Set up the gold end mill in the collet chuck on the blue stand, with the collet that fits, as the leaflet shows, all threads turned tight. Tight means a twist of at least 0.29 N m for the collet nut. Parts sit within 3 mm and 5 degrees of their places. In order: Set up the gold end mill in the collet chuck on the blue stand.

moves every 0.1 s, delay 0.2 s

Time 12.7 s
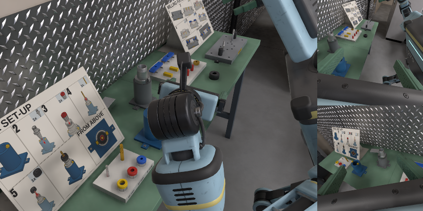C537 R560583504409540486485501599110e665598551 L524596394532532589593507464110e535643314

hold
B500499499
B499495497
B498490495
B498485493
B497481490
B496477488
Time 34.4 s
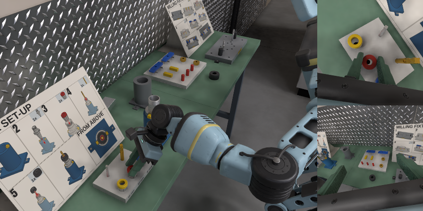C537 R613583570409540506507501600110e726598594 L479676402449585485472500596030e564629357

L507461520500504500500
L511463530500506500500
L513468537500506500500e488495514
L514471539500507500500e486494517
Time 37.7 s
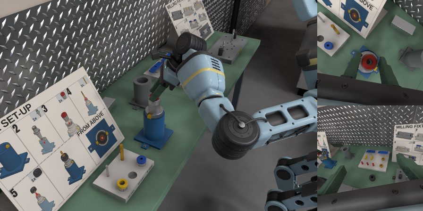C537 R614583570409540506507502600110e726598594 L495642453447584502504500600046e547623383

hold
L500495500
L499489499
L495485493
L488486484500501500500
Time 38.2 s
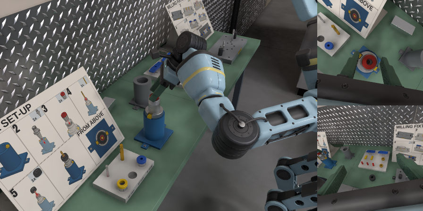C537 R613583570409540506507501600110e726598594 L495641453447584502504500600046e547623383

L479492472500503500500
L473499464500505500500
L470505461500506500500
L470509460500506500490
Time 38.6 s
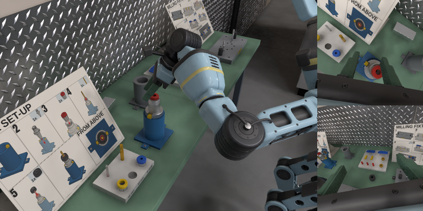C537 R614583571409540506507502600110e726598594 L489636444447585504507500600046e548621379

L472518463500505500500
L475526468500505500500
L481532475500505500500
L486533481500504501500
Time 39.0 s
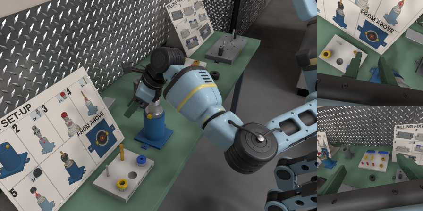C537 R614583570409540506507501600110e726598594 L476642428448585508516500599036e553622370

L490529487
L494524492500501500500
L496518495
L498511497
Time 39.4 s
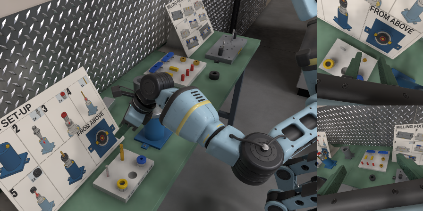C537 R614583570409540506507501600110e726598594 L470655421448585511520500598036e556626366

L499505499
hold
L500500500
hold
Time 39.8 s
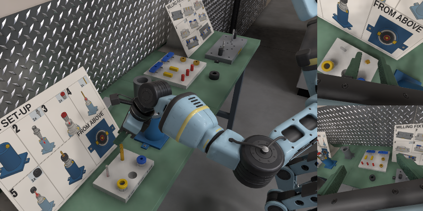C537 R614583570409540506507501600110e726598594 L469660419448585511521500598036e557627365

L500501500e501496498
L500505500
L500509500
L500517500
L500523500500501501500
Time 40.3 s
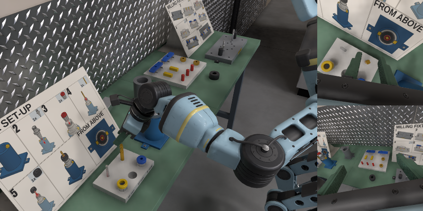C537 R614583570409540506507502600110e726598594 L469661419448585511521500598036e557626365

L499524500
L500520500
L500513500
L500508500
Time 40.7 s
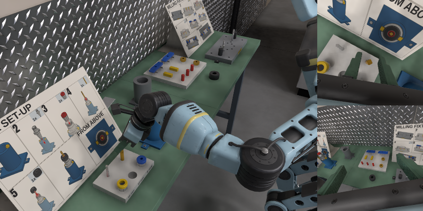C537 R614583570409540506507501600110e726598594 L469669419447584511521500598036e558629364

L500504500
hold
hold
L500500500500500500464
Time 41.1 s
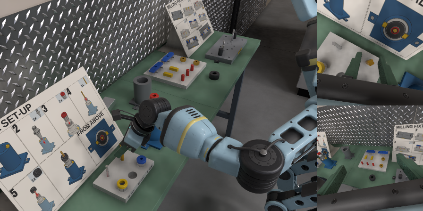C537 R614583570409540506507501600110e726598594 L469673419447584511521500598036e558630364

hold
hold
hold
hold
